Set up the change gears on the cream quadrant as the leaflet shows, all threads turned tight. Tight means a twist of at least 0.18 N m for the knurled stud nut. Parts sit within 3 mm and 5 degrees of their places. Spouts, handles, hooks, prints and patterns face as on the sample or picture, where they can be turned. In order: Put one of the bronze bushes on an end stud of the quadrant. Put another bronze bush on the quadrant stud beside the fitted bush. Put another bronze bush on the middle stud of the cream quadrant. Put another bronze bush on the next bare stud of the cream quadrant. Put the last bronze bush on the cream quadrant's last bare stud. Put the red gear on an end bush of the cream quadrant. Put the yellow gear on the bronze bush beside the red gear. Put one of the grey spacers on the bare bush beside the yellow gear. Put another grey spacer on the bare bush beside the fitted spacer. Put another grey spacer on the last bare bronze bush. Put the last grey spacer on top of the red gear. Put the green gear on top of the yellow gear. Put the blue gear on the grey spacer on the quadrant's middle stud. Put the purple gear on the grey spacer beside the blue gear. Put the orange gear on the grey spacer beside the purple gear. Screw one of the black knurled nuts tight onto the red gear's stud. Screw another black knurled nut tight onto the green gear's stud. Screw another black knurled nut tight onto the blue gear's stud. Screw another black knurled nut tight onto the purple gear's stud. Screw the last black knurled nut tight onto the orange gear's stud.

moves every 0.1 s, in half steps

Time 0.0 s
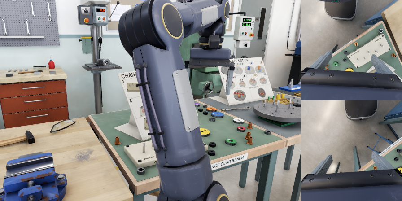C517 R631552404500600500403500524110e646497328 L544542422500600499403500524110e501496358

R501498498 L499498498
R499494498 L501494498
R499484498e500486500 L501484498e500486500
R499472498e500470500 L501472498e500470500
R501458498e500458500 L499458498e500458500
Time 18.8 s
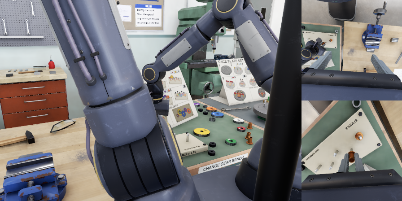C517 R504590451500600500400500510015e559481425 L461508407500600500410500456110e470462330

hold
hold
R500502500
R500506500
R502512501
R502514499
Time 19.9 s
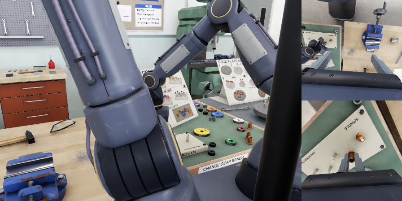C517 R504597452500600500400500510015e556484427 L461508407500600500410500456110e470462330

R502520499
R502516499
R502514499
hold
R500502500
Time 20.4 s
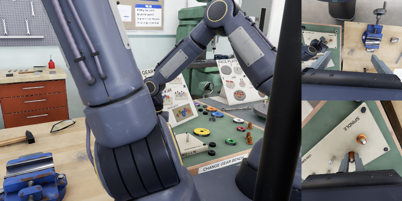C517 R504602451500600500400500510015e554486429 L461508407500600500410500456110e470462330

R500500500
hold
R502500499500500500510
R502500499500500500509
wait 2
R501496498
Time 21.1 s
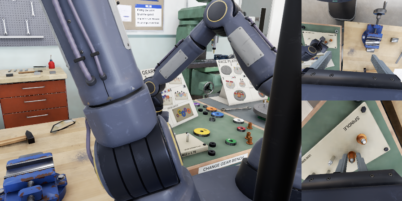C517 R504602452500600500400500510025e554487429 L461508407500600500410500456110e470462330

R501476498
R502452499500500500507
R516436501
R536434506
R569454514500502500500
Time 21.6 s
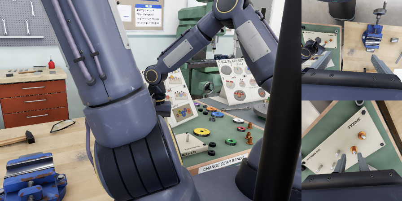C517 R507590452500600500400500510031e561480425 L461508407500600500410500456110e470462330

R597478518
R611496520500502500500
R615504521500502500500
R615508521
R617508521500502500500
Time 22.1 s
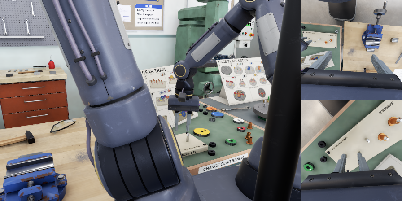C517 R535588458500600500401499512031e579474424 L461508407500600500410500456110e470462330

R615508521
R613508520500502500500
R615510521501502498500
R617510521
R615508521500502500500
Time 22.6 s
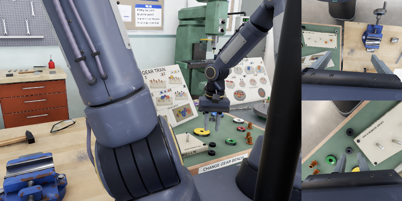C517 R565591463500600501401500513031e595473422 L461508407500600500410500456110e470462331

R615508521500504500500
R613508520
R613510520
R607510518501502498500e545512503
R599512516e540516505
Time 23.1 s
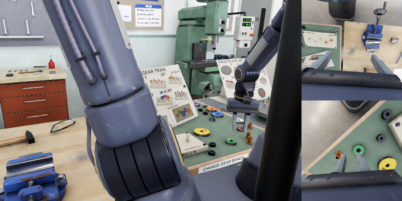C517 R594594469500600500401500515031e607474421 L461508407500600500410500456110e470462331

R573516513500502500500
R546518507
R522510502
R508502500
hold
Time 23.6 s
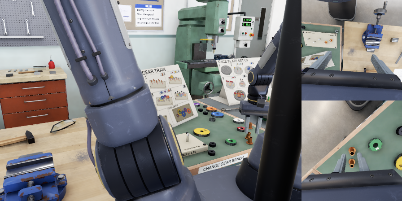C517 R606597471500600500401500516031e612477422 L461508407500600499410500456110e470462331

hold
R499498498
hold
R499498498
R497498497
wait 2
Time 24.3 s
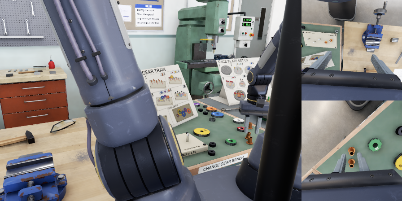C517 R605597471500600500401500516031e611477422 L461508407500600499410500456110e470462331

hold
R501512498
R499526498
R499536498
R501536498500502500488
R501530498
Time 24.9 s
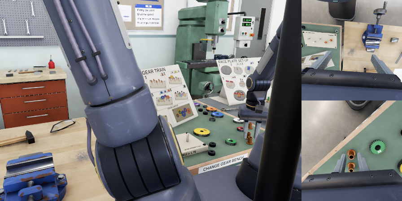C517 R605604471500600500401500516031e611480427 L461508407500600499410500456110e470462331

R501522498
R501510498
hold
hold
R499498498500500500481
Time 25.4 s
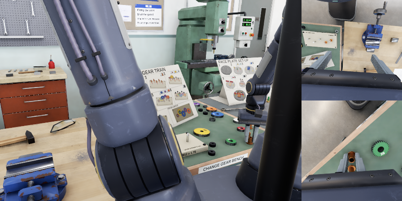C517 R605607471500600500401500517019e611482429 L461508407500600499410500456110e470462331

hold
hold
hold
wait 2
R499478498
R495456496
